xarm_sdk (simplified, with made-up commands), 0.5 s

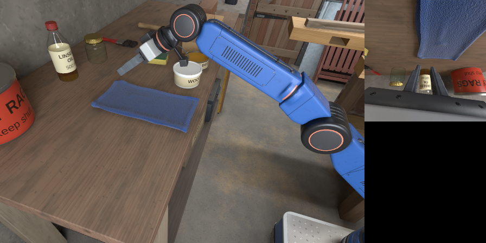R 315 1037 983, -6 76 -65, -99 3 12, 30. Camera -265 672 1371, 71 18 -68, 30 -95 5
arm.set_servo_cartesian([314.9, 1036.6, 983.4, 169.3, 48.8, -99.7])
arm.set_gripper_position(196)

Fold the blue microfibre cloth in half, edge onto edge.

arm.set_servo_cartesian([309.2, 1019.8, 993.0, 170.1, 47.6, -99.1])
